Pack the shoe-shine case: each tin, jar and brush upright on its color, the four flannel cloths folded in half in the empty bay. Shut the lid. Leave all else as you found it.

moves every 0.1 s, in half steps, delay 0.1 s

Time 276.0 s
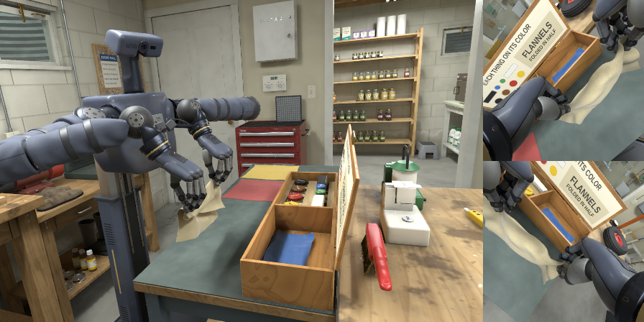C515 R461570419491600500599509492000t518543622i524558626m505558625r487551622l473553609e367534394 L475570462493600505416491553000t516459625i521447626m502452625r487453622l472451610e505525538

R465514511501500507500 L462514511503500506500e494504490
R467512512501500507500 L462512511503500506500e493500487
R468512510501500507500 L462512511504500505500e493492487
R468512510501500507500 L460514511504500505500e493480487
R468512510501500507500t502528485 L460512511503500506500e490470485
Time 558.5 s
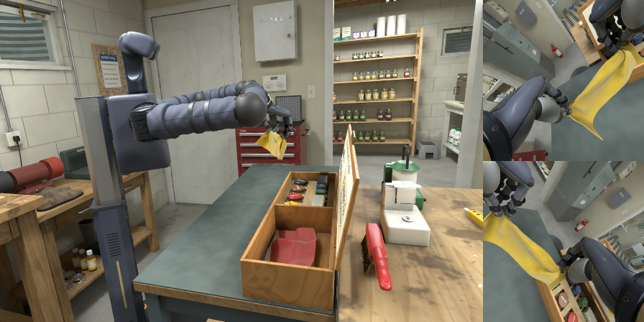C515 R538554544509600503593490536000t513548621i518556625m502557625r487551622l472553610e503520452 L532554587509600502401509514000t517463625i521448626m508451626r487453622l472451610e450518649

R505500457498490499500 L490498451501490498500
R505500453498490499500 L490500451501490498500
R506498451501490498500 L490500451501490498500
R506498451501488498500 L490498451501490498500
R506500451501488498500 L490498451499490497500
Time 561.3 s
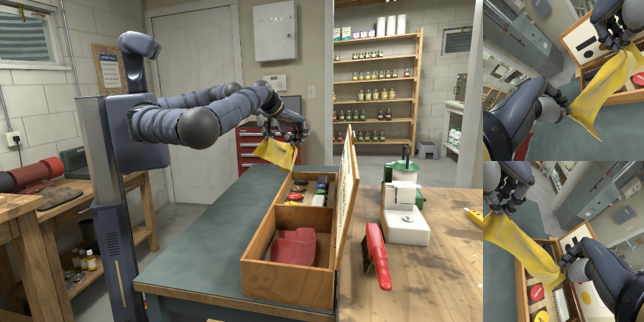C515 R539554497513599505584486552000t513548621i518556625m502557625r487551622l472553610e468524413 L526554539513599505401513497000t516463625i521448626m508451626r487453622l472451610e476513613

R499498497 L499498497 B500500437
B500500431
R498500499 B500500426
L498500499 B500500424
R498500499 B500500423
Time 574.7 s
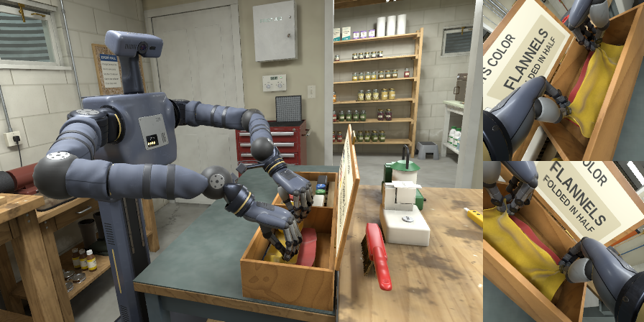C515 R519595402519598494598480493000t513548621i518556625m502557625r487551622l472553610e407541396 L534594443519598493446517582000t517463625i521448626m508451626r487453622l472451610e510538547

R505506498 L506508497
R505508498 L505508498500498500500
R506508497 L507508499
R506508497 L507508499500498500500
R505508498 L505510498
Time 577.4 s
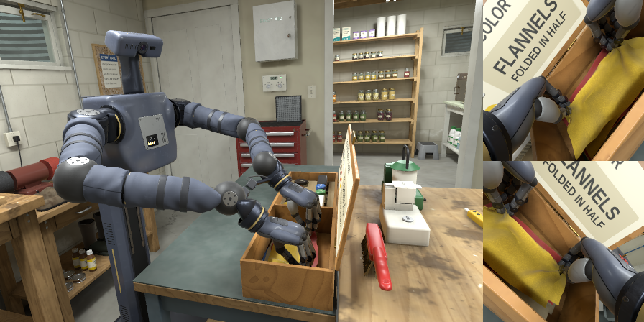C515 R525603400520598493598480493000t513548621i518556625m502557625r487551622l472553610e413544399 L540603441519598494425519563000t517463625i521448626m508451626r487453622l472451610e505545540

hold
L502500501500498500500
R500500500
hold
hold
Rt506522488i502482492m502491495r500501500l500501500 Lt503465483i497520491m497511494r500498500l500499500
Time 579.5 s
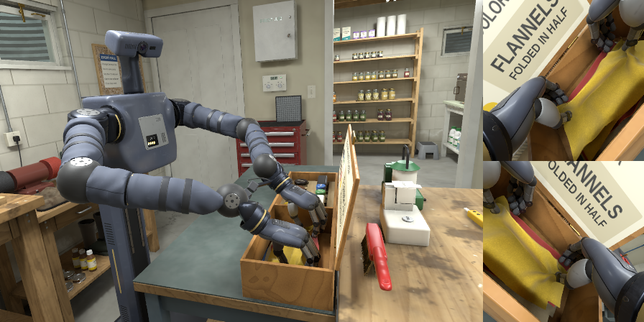C515 R526604399520598493598480492021t515529624i521565625m504565625r487565622l473567610e415545399 L541604441519598493424519562021t515471624i521435625m504435625r488434622l472432609e505546538

L500502500
hold
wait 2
R500498500 L500496500
R502494501 L503492499
R504488500 L504486500
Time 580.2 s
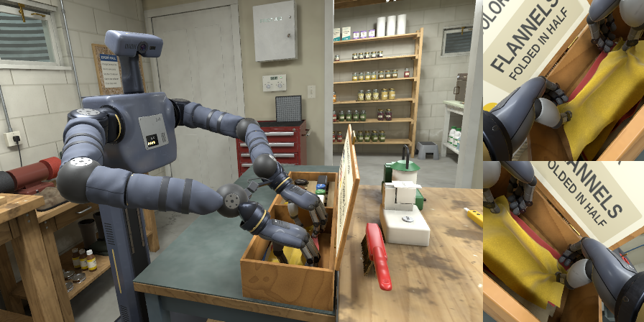C515 R526604399520598493598480492021t515529624i521565625m504565625r487565622l473567610e415545399 L541604440519598493424519562021t515471624i521435625m504435625r488434622l472432609e504545538

R504482500500498500500 L504482500499500497500
R504476500 L504478500
R504472500 L503474499
R503472499 L503472499
R503472499502500501500 L503472499
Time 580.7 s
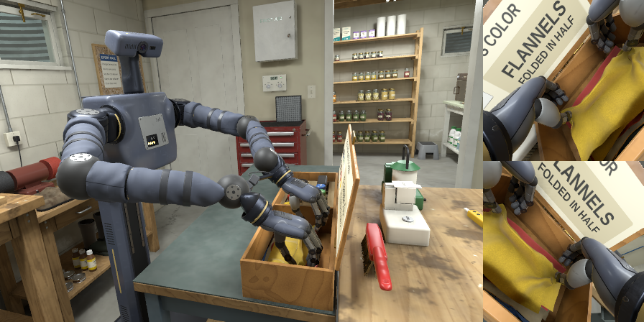C515 R527598399520598493598480493021t515529624i521565625m504565625r487565622l473567610e415542399 L542598440520598493424520562021t515471624i521435625m504435625r488434622l472432609e505542539

R503472499 L503472499502500501500
R503472499 L503472499
R502472501 L502472501
R502472501 L502470501499500502500
R503472499 L503472499
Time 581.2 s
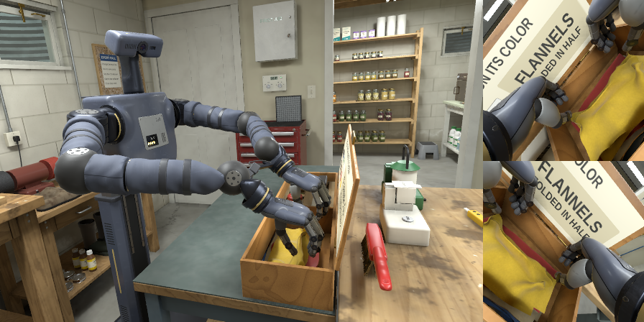C515 R528590399519598494598480493021t515529624i521565625m504565625r487565622l473567610e415539398 L543590440519598493424519562021t515471624i521435625m504435625r488434622l472432609e506539539

R503472499 L503474499e503478499
R502476501501500503500 L503476499
R500480500 L500480500
R500486500e503488499 L500484500
R500490500e503490499 L502488501
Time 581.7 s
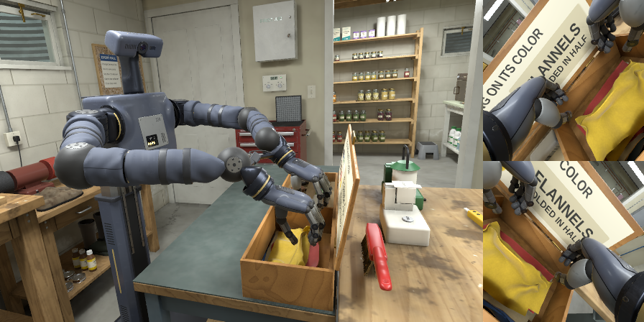C515 R528584399518598494598482493021t515529624i521565625m504565625r487565622l473567610e416536398 L543584440519598493424519562021t515471624i521435625m504435625r488434622l472432609e507535539

R500494500e498492499
Re500500500
hold
hold
R499502502t500504500i500496500m500496500r500495500l500495500 L496502500t500496500i500503500m500504500r500505500l500504500
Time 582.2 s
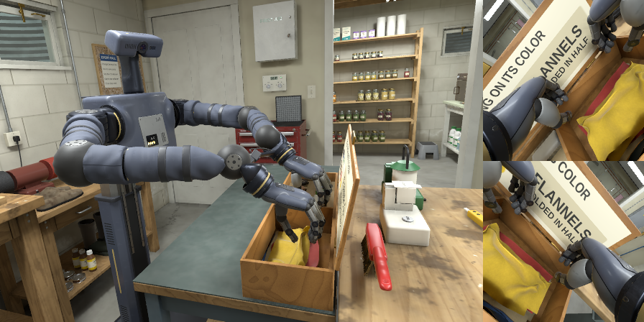C515 R528583399518598494598481493021t515529624i521565625m504565625r487565622l473567610e416536398 L544583440519598493424519562021t515471624i521435625m504435625r488434622l472432609e507534539

R495504504500498500500t500505500m500495500r500494500 L491506500i500504500m500505500r500506500
R492508507498496499500t500505500i500496500m500495500r500494500l500494500 L487508500502502501500t500496500i500504500m500505500r500506500l500505500
R488510510498496499500t500505500i500495500m500495500r500494500l500494500 L482510499t500496500i500504500m500505500r500506500l500504500
R485512510500496500500t500504500m500495500r500494500l500494500 L478514499500502500500t500496500i500504500m500505500r500506500l500504500
R484514512500496500500t500505500i500495500m500494500r500494500l500494500 L475518500501504498500t500496500i500504500m500505500r500506500l500504500
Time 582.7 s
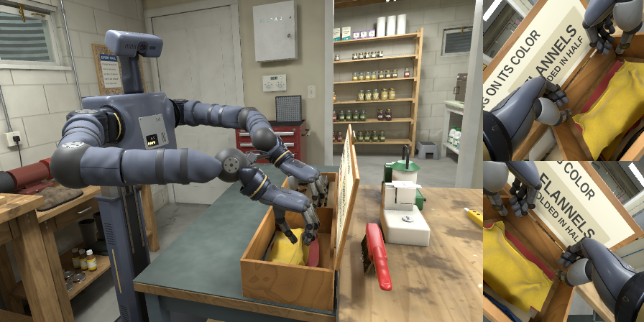C515 R526586401519598494598481496007t515536624i521559625m504557626r487556622l473558610e413537397 L539586439519598494424518563009t515465624i521441625m504442625r487443622l472439609e507536539

R484516514498494499500t500505500i500495500m500494500r500495500l500495500 L473518499501504498500t500496500i500504500m500505500r500506499l500504500
R483518516498494499500t500505500i500495500m500495500 L473518499500504500500t500496500i500504500m500505500l500504500
R481520515498494499500t500505500i500495500 L473518499500504500500t500496500i500505500m500504500l500505500
R481522515498494499500t500504499i500498499m500498499 L476520498500504500500t500496500i500505500r500501500l500504500
R484524512498494499500t500508497i500495498m500497499 L479524500t500499500i500501500
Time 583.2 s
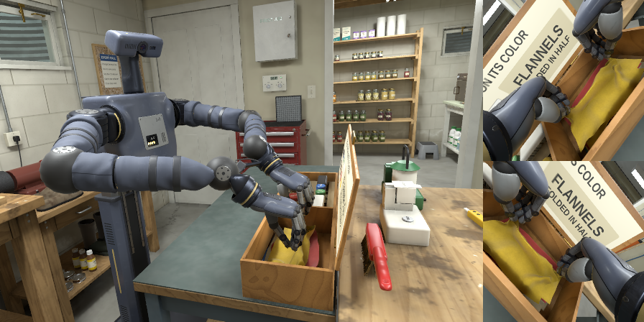C515 R521591405520598493598480502000t515541625i521553626m504551625r487551622l472553610e409539396 L532591439519598493427519566000t515460624i521447626m504449625r487449621l472446609e507539540

R488528510t501513495i499492497m501496498 L481526501503502499500t500494498i499503499m500502499
R489530508t500505498i500496499m500499499 L487528502t501488496i499506498m501503499
R493530505t500503499i499497499 L493528501500500500500t501486495i499508497m501504498
R495528502 L495526502t501495499i500503499m500501500
R497522501m500499500 L495522502t500499500i500502499
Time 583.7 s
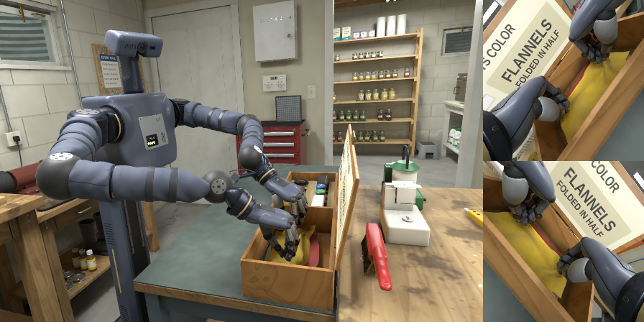C515 R518599406520598493598480503000t515543624i521553625m504550625r487551622l472553610e407542396 L529599440519598494427518566000t515456624i521447626m504450625r487449621l472447609e506543539

R497516501i500497499 L497516501t500498499e499502502
R499510502 L497510501i500503499
R499504502 L500504500
hold
R500500500m500498500r500497500l500499500
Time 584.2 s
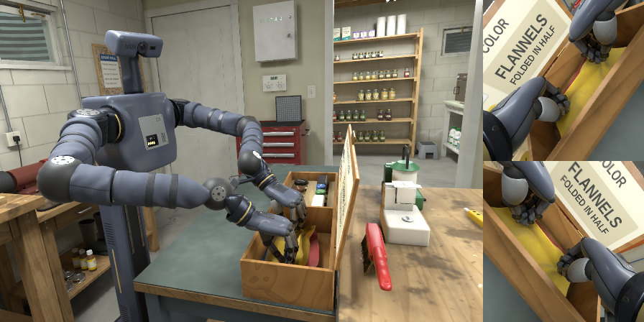C515 R518602407520598493598480503000t515543624i521553626m504550625r487551622l472553610e407543396 L529601440519598494427518566000t515457624i521447626m504450625r487449621l472447609e505544539

Rt501508497i499495498m501497499r500496500l500496500
Rt502513495i499492497m501496498
R500500500t502514495 L500500500
R503502499t502513495 L502502501
R504504497 L503504499
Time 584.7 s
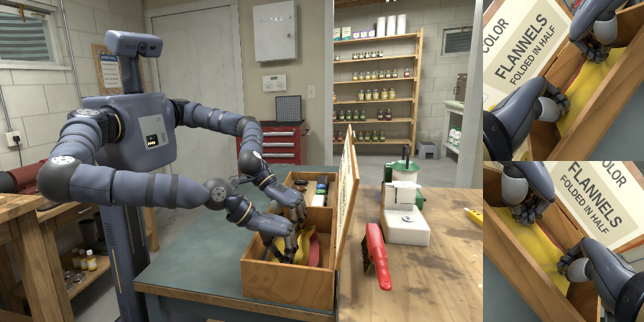C515 R518602406520598493598480503000t515544623i521553626m504549625r487547622l472549610e408543396 L529601440519598494427518566000t515457624i522447626m504450625r487449621l472447609e505544539

R504504497 L505506498
R506504497 L506506497498502499500
R507506495 L506506497
R507506495 L508506498
R509504496 L508504498
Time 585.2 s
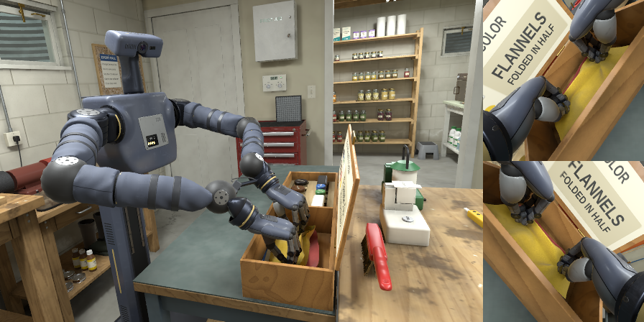C515 R520603405520598493598480503000t515544623i521553626m504549625r487547622l472549610e409544397 L531603439520598493428519567000t515457624i522447626m504450625r487449621l472447609e505545538

R510504494499500502500 L509502496m500502499r500504500l500503500
R510502494 L509502496t501492497i499505498m501504499l501504500
R509502496500500500500 L509502496t502487495i499508497m501505498
R509502496 L508502498
R510502494 L506500497l500501500
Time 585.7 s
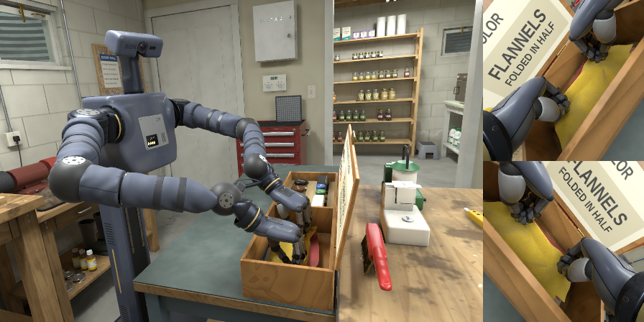C515 R523604404520598493598481504000t515544623i521553626m504549625r487547622l472549610e412544398 L533604438520598493428519567000t515456623i521448625m504452625r487453621l473450609e504545537

R510500494 L506500497
R508500493 L506500497
R508502493 L506502497
R509502496 L506502497
R509502496e514492503 L506500497
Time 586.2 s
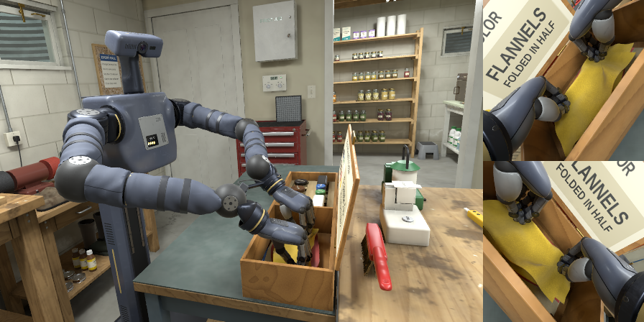C515 R525605402520598493598481504000t515544623i521553626m504549625r487547622l472549610e415544399 L535604437520598493428519567000t515456623i521448625m504452625r487453621l472451609e503546536

R510500494e512484502 L506500497
R510500494e512480502 L506500497
R509502496e514480503 L505500498
R506500497e512478502 L505500498
R504500497e506482501
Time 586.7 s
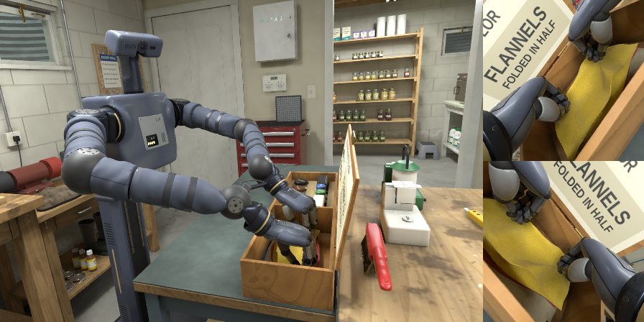C515 R528605401520598493598481504000t515545623i521553626m504549625r487547622l472549610e418539400 L537604436520598493428519567000t515456623i521448625m504452625r487453621l472451609e503546535

R501500498e504488500
hold
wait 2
R500500500
hold
R498496499500502500500 L503498499
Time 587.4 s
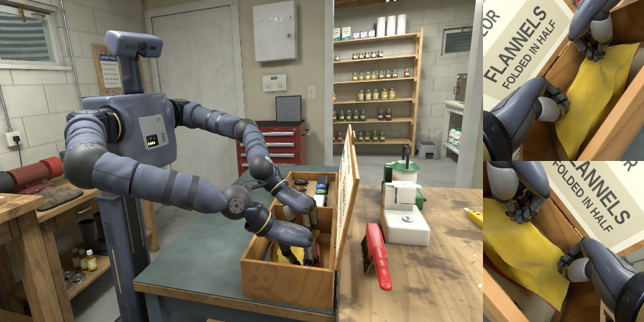C515 R528605400520598493598481503000t515545623i521553626m504549625r487547622l472549610e419538400 L537604436520598493428519567000t515456623i521448625m504452625r487453621l472451609e503546535

R499492497502504501500 L503494499
R498486495503504499500 L501486498
R498482495501504498500 L503482499
R497476496500504500500 L504478502
R498472499502504501500 L503474504500498500500
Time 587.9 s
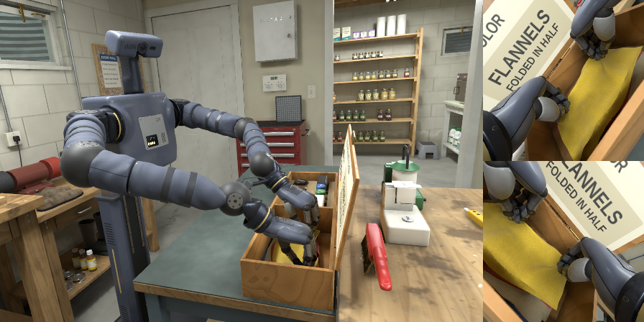C515 R528602399520598494598480500000t515545623i521553626m504549625r487547622l472549610e418536399 L537601435520598493428519567000t515456623i521448625m504452625r487453621l472451609e503545535

R500470500502504501500 L502472505e507478504
R500472500 L502470505
R500470500500502500500m500497499r500504500l500504500 L503472504501498503500t501493498i499505498m500501499r500496500l500496500
R498472499500504500500t501507497i500494498m500499499 L503472504t500498500i499502499m500499499
R498472499t500501499i500497499m500500499 L503470504t500499499i500502499
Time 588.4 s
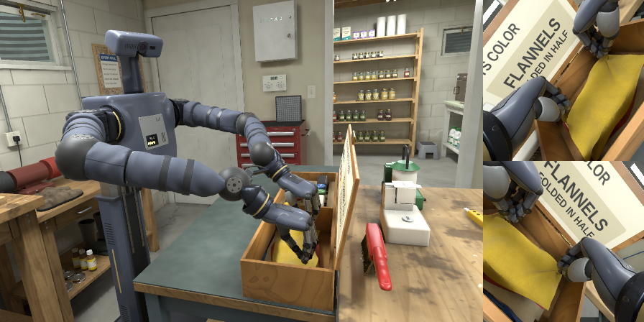C515 R527594399519598494598481497000t515545623i521553626m504549625r487549622l472551610e417533398 L538594437519598494427518566000t515456624i521447625m504451625r487452621l473449609e504540536

R500470500502502501500m500500499 L502472505500498500500i500502499
R500470500502502501500i500498499 L502472505
R499472502502504501500 L503472504
R500474500m500499500 L503476504
R500480500 L503482504499498502500
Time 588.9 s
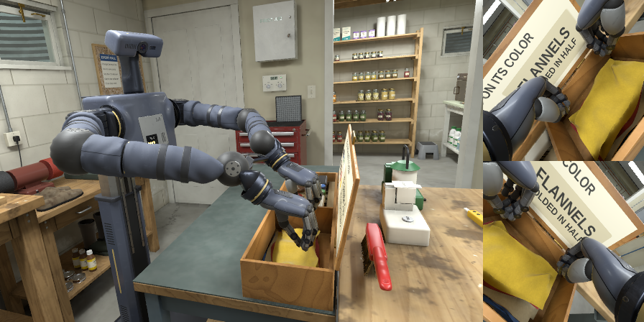C515 R527585399518598495598481494000t515543623i522553625m504550625r487551622l472553610e416529398 L539586438519598494426518565000t515457623i521447625m504450625r487449621l472447609e506536538

R498486499 L501486503
R499490502499502502500 L501490503
Lt500498500
R500498500500500500500 L500498500
hold
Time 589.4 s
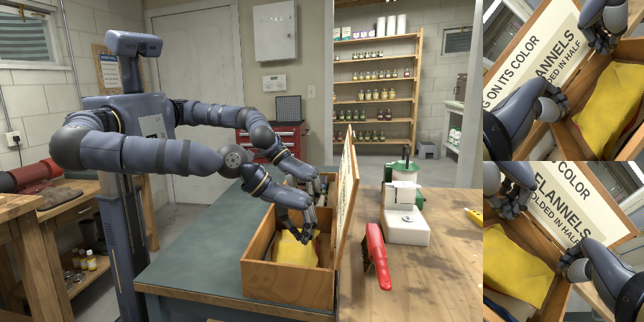C515 R527583399518598494598482493000t515543623i522553625m504550625r487551622l472553610e416528398 L539583438518598494425518564000t515457624i521447625m504450625r487449621l472447609e506535538

hold
hold
Lt500497499i499503499
R497498501t500498501i500502500m500505501r500505501l499504501 L501492503t501500500i500501500m500498501r500497500l500498500
R493496501t500480503i501519503m499522503r499520503l497518503 L502484505498498499500t500508501i500493501m500492501r500491501l499491501
R487492500t501467503i500535502m499535503r499538501l499536499 L503472511499494497500t500517501i500485500m499480503r500482501l500485501
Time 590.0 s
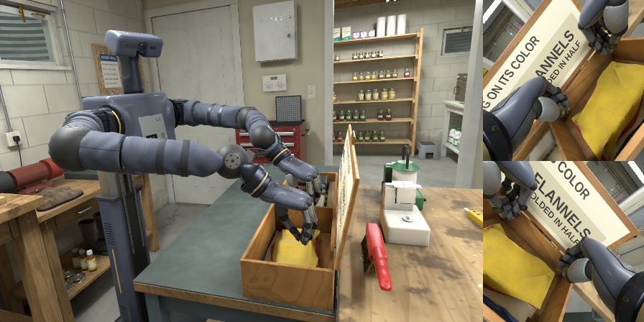C515 R527583399518598494598482493000t515543623i522553625m504550625r487552622l472554610e416528398 L539583438518598494425518564000t515457624i521447625m504450625r487449621l472447609e506534538

R482488499501502498500t500461500i499536499m500533500r501531499 L506464514499492497500t500518500i500485500m500486500r500486500l500483500e506476506
R477484501t500472498l502520496 L508454515496490498500t500513500i500489499m500488499l501489499e507472508
R473482499498502499500i499510498m501513497r501511498l502510497 L507446517495490497500i500495500r500495499l501494499e509470514
R469482499498502499500l502506498 L508444518496488495500l500498500
R462480498501502498500l501504498 L510444519497488496500l500499500
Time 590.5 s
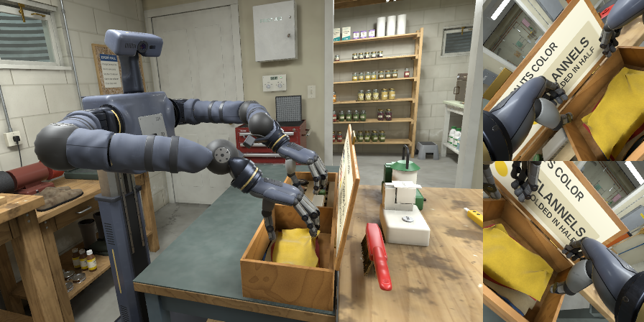C515 R521579398519598493598481492077t515500624i521593626m504591626r488592622l472593608e408526395 L541570442522597492421522557031t515476624i521430625m504430625r487431621l473428609e509527542

R458476498501504498500r500502499 L511442517497488496500
R454478498 L514446516497490496500
R449480498501502498500 L517446516496490495500
R447482497501504498500 L518446517496490495500
R449486498501504498500 L521446516496492495500
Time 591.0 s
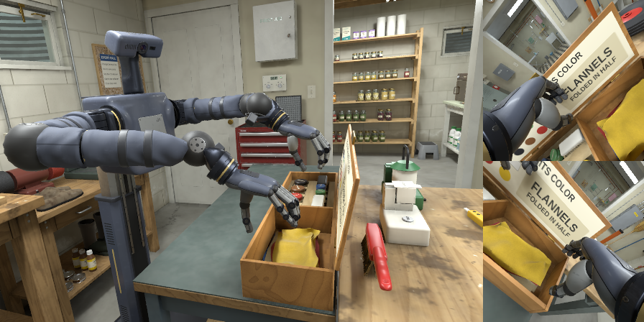C515 R508574398521598493597479489080t515499624i521594626m504594625r488595621l473592608e394524392 L545555447526596491416527547032t515477624i521430626m504430625r487429621l472427609e509520544

R451488499501504498500 L522448514496492495500e501474507
R451488499501504498500 L525448513496490495500e498470508
R449488498501504498500 L525448513496490495500
R447490497 L526452511496490495500
R443490497501504498500 L529458509495492493500
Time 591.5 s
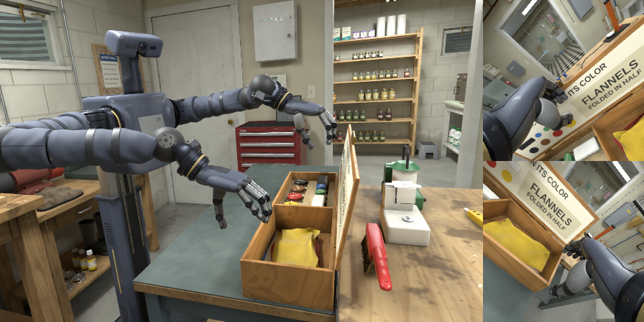C515 R494570397523597493596477485080t515499624i521594626m504594625r488595621l473592608e379525392 L552541451531595490414533538032t515477624i521430626m504430625r487429621l472427609e509514546

R441490496501504498500 L535468507495494493500
R441492496501504498500 L538476505496494495500
R441494496499504497500 L541484499
R441496496 L542492498497496496500
R442496494501502498500 L540498497497496496500
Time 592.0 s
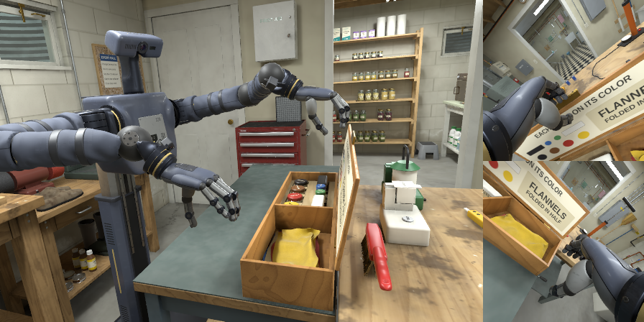C515 R479568396525597492595474481080t515499624i521594626m504594625r488595621l473592608e365526394 L561534452535593488413537533032t515477624i521430626m504430625r487429621l472427609e508512544

R442498494501504498500 L536500497497498496500
R447498497 L530500498497498496500
R458498498501502498500 L525498500
R470498497 L519498499498498499500
R479500498500502500500 L513500498498498499500
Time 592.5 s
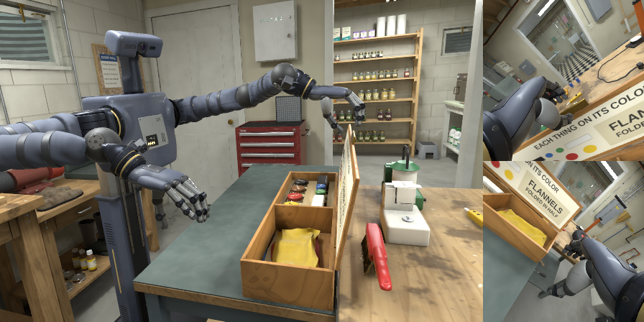C515 R464567394526596491594472479080t515499624i521594626m504594625r488595621l473592608e347527400 L571533451538592488413540530032t515477624i521430626m504430625r487429621l472427609e507513540

hold
R497500501
hold
hold
L502500501t500495500i500505500m500504500r500504500l500504500
L502502501t500494500i500506500m500505500l500505500
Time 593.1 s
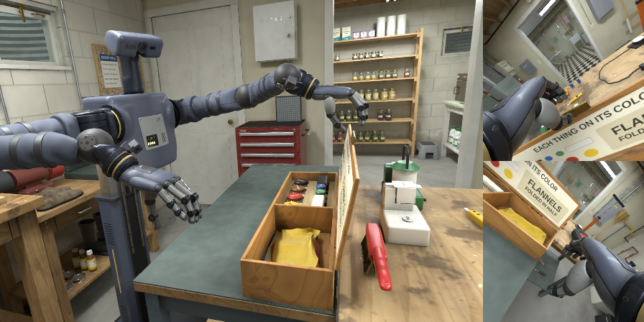C515 R462567394526596491594472478080t515499624i521594626m504594625r488595621l473592608e346527401 L572533451538591487413540529032t515477624i521430626m504430625r487429621l472427609e506513540

L500504500i500506500r500504500l500505500
L502508501t500498500i500502500r500504500l500504500
L504510500t500496499i500503499l500503500
L504510500t500498500i500501500m500503500e500498500
L502510501t500497499i500503499m500501500
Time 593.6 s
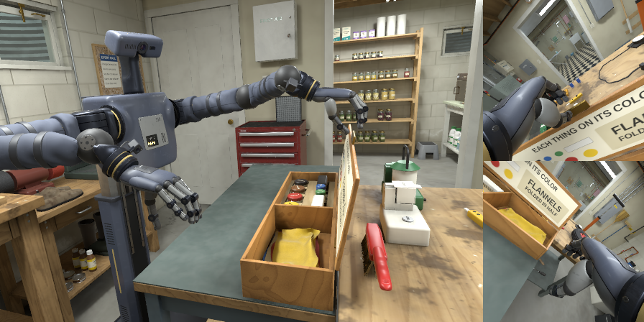C515 R462567394526596491594472478080t515499624i521594626m504594625r488595621l473592608e346527401 L573535450538591487413540529019t515470624i521437625m504435625r487436621l472434609e507514540

R500500500 L499510502t500495498i500504499m500501499
L499512502t500499500i500501500m499500500
L500512500t500497500i500501500m500501500
L500512500t500497500i500501500m500502500
L497510501t500502501i500498501m500501501
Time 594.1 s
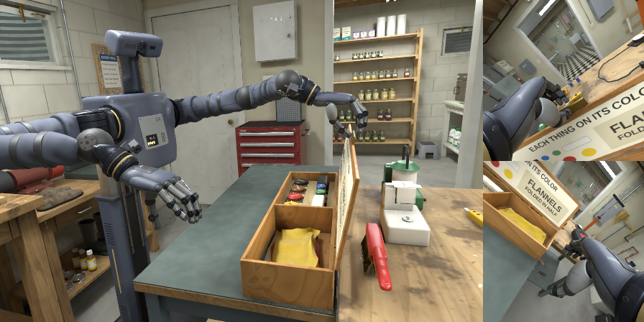C515 R462567394526596491594472478080t515499624i521594626m504594625r488595621l473592608e346527401 L573538451538591487413540529013t515466624i521439625m504437625r487436621l472435609e507515540

L496510503
L497510501
L499510502i500499500
L499508502m500500499
L499506502
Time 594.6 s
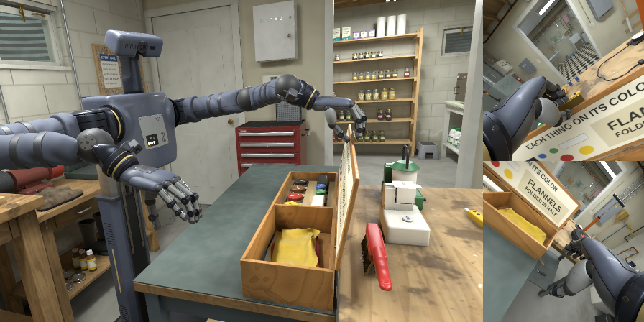C515 R462567394526596491594472478080t515499624i521594626m504594625r488595621l473592608e346527401 L573541451538591487413540529016t515469624i521437626m504437626r487436621l472435609e508517541

L499504502
hold
hold
L497500501499500497500
L493498501
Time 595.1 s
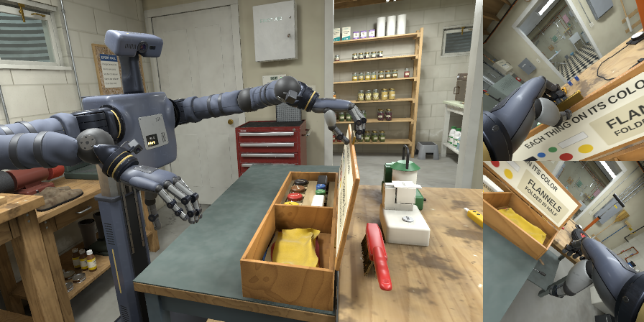C515 R462567394526596491594472478080t515499624i521594626m504594625r488595621l473592608e346527401 L572542451539591487414541529017t515469624i521437626m504437625r487436621l472435609e508517542

L487498502499498497500
L484496505499498497500r500501500
L478496507499500497500
L475496509498500495500
L471498512498500495500r500502500
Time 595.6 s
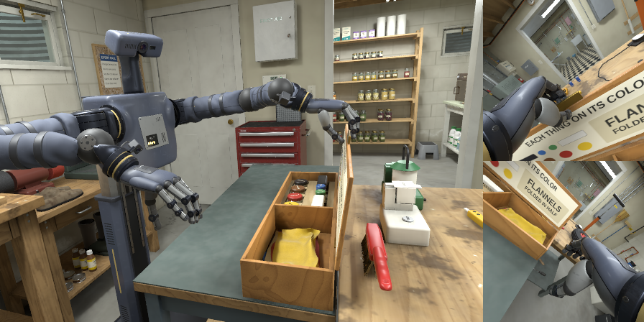C515 R462567394526596491594472478080t515499624i521594626m504594625r488595621l473592608e346527401 L568541452542590487415544528017t515469624i521437626m504437625r487436622l472435609e509517544

L467500512498500495500e507496520
L467500512498500495500e507496522
L467500512498500495500e506498519
L467502512496500495500e506498519
L465504511496500495500
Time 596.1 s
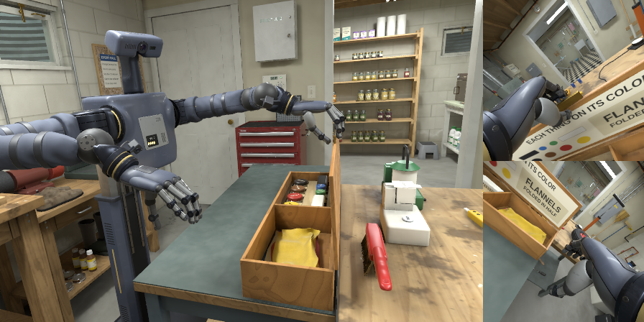C515 R462567394526596491594472478080t515499624i521594626m504594625r488595621l473592608e346527401 L560541455547587484417549527017t515469624i521437626m504437625r487437622l472435609e511517550

L467506512498500495500
L467508512498500495500
L467510512497502494500r501501499
L467510512
L469512511497500496500r500499500
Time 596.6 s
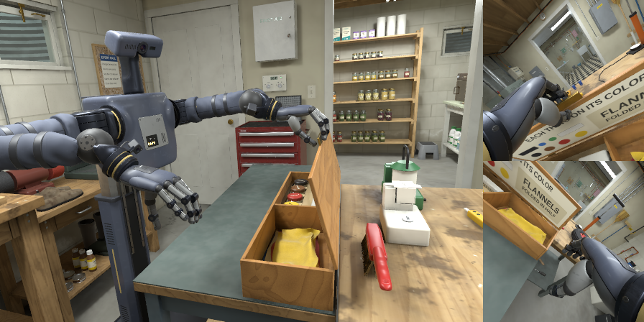C515 R462567394526596491594472478080t515499624i521594626m504594625r488595621l473592608e346527401 L549543458552584481421555526017t515469624i521437626m504437625r488438621l472435609e513518555

L469512511497500494500
L469514511497500494500
L469514511496502495500e502504508
L469516511496502495500e502504508
L471518512497502494500e502508505
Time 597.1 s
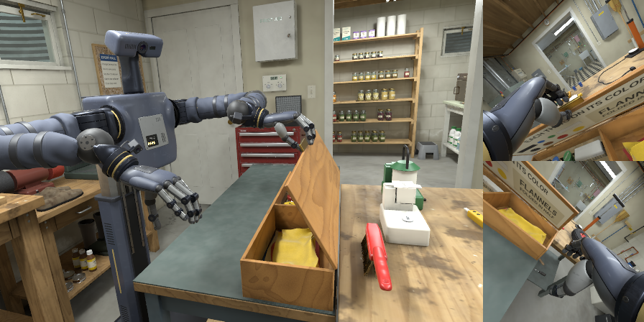C515 R462567394526596491594472478080t515499624i521594626m504594625r488595621l473592608e346527401 L541547461556580477424560524017t515469625i521437626m504437625r487436622l472435609e514521558

L472520510498502495500
L473520508497502496500
L473520508496502495500
L474522511497502494500
L475524509497502494500
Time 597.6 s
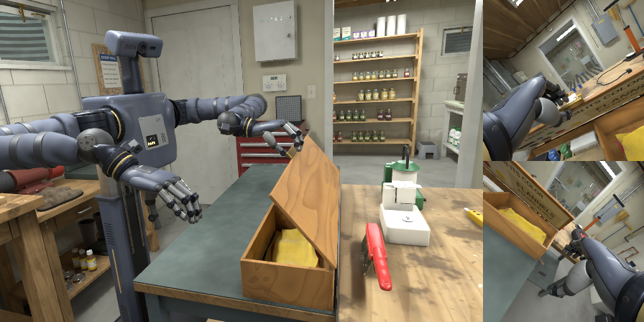C515 R462567394526596491594472478080t515499624i521594626m504594625r488595621l473592608e346527401 L533552464560576473428565524018t515470625i521437626m504437625r487436622l472435609e514525559

L475524509496502495500t500499499
L476524507496504495500e498510499
L477526508498504495500t500498499
L477526508498504495500
L477528508497504494500t500497500
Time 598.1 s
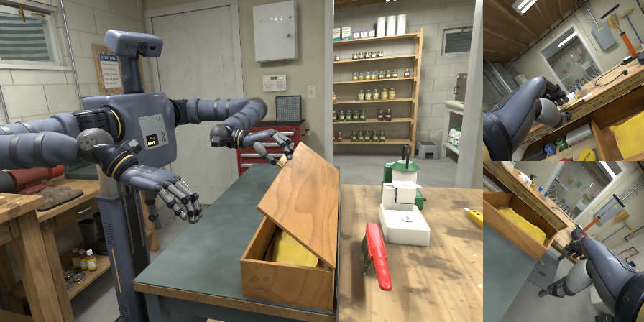C515 R462567394526596491594472478080t515499624i521594626m504594625r488595621l473592608e346527401 L527559466563572469432570524019t515471624i521437626m504437625r487436622l472435609e514529559

L480528507497504494500
L482528508498504495500
L485526508497504496500
L488524505497502496500t499497499
L489520503497502496500e498506495
